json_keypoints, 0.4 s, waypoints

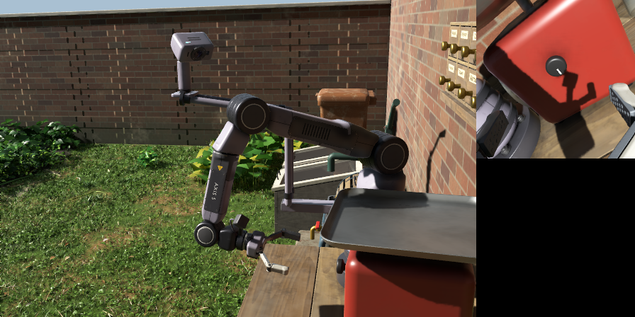R 228 -188 166, 10 98 -16, 93 -15 -34, 92. Camera 1250 -80 655, -94 -21 -26, -21 98 -3
{"arm": {"points": [215.7, -306.1, 184.4, 176.4, -179.7, 184.8, 280.2, -196.8, 146.6]}}

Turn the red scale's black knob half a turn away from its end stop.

{"arm": {"points": [215.6, -310.9, 187.6, 176.2, -184.5, 186.3, 280.0, -202.2, 148.1]}}
